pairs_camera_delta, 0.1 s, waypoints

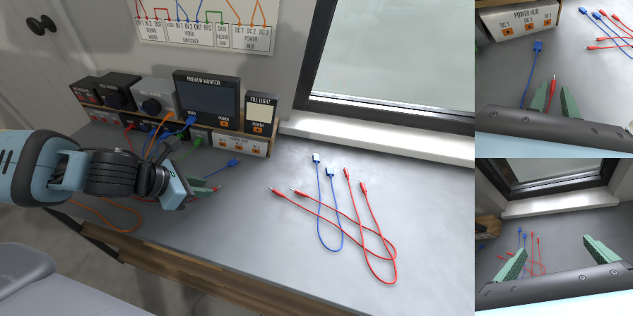R 431 6 227, 10 0 100, 99 11 -10, 110. L -83 74 479, 60 22 77, 53 61 -59, 27. Base. Head 17 46. Camera 430, 0 -70 -72

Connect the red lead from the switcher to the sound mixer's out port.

R: position x=+0 y=+0 z=+0 | L: position x=+1 y=+6 z=+6 rotation rx=+0.3 ry=-0.3 rz=-0.2 | base forward=+0 left=+0 turn_left=+0.0 | head pan=-0.3 tilt=+0.0
